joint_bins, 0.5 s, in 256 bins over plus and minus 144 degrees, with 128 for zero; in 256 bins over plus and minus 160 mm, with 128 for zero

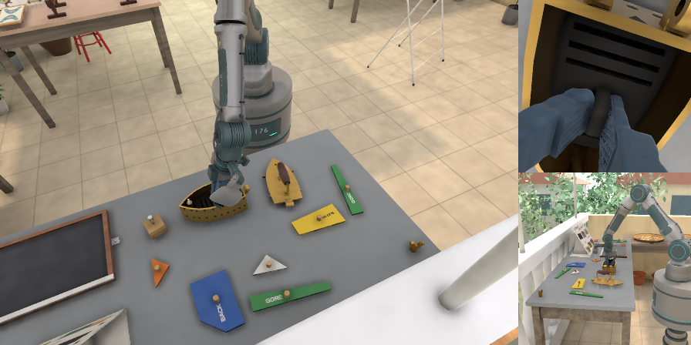R joints 23 36 112 -33 29 91, 502 -270 51, 2 -29 -96, 100 7 0, 11. Torso joints 151. Base. Camera 1075 -297 793, -64 18 -75, 32 95 -4

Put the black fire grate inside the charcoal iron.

128 129 128 127 127 129 0 128 128 128 128
